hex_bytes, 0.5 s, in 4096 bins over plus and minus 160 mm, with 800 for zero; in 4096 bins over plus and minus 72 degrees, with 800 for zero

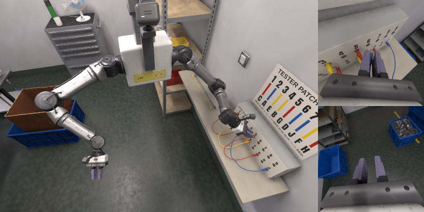R -347 830 216, 4 47 -88, -100 0 -4, 21. L 517 813 443, 79 47 -40, -45 0 -89, 10. Base. Camera 1004, -2 77 64, 100 3 0

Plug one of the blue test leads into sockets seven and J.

800800800800800800C7B807A93A77B117F965CFF7800800800
